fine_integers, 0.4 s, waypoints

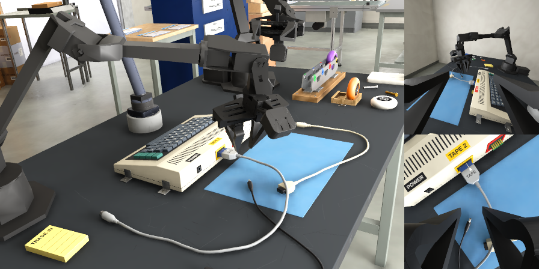R 412 -96 75, -25 10 -96, 44 90 -2, 32. L 298 201 236, 26 -96 -13, -96 -27 5, 66. Camera 835 -722 442, -60 69 -41, 78 62 -8
41218,-9635,7473,-6483,-27981,-656,3184,29776,20107,23627,15275,-11059,12927,6600

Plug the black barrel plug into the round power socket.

44278,-12541,6417,-11697,-26462,-1378,3215,29788,20104,23627,15276,-11044,12927,6600
